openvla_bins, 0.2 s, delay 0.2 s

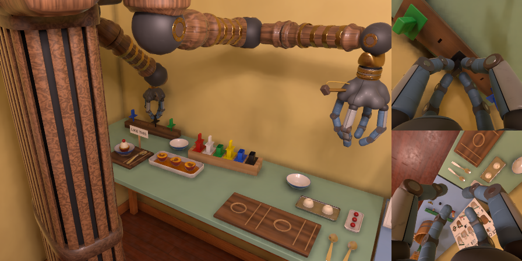R 465 19 961, -1 90 43, 72 -30 63, 55, tips 0 -37 179, 27 0 179, 0 37 179, -27 0 179. L -250 -94 1995, -1 90 43, -49 37 -79, 30, tips 0 25 179, 20 0 179, 0 -25 179, -20 0 179. Base. Camera 898, 1 -90 -43

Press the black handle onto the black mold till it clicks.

128 128 128 128 128 128 72 128 128 128 128 128 128 128 128 128 128 128 128 128 128 128 128 128 128 28 128 124 128 124 128 128 128 132 128 132 128 128 128 128 128
